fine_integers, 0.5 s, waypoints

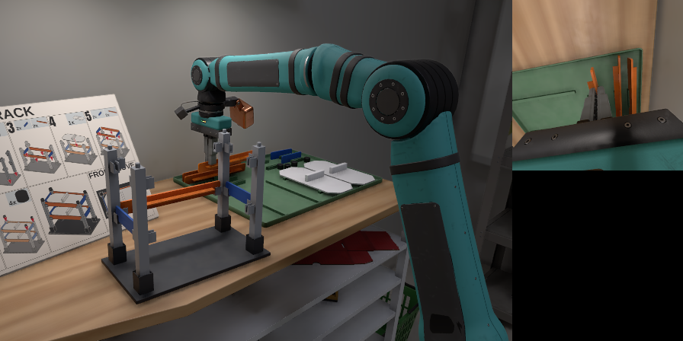R 743 -352 83, 0 0 -100, 93 -37 0, 3. Camera 220 653 446, 34 -88 -33, -93 -38 4
74297,-35176,8303,-25969,-17596,-16,259

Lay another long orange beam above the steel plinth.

66089,-27100,18664,-17924,-25758,-1,0
